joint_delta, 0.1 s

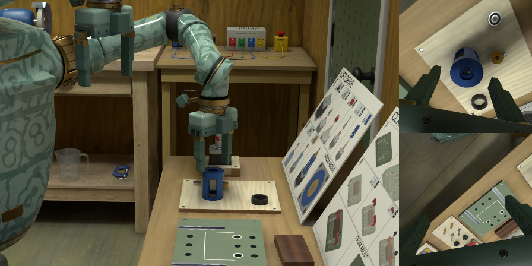R joints 141 9 -92 87 -91 118 -140, 411 16 338, 0 0 -100, 0 100 0, 110. L joints -46 118 51 115 124 -88 57, 461 324 93, 1 0 -100, 27 96 0, 70. Torso joints 243. Base. Camera 1180 -915 565, -50 82 -27, 85 52 1

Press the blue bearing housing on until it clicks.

L482498495497481523493500 B500500500
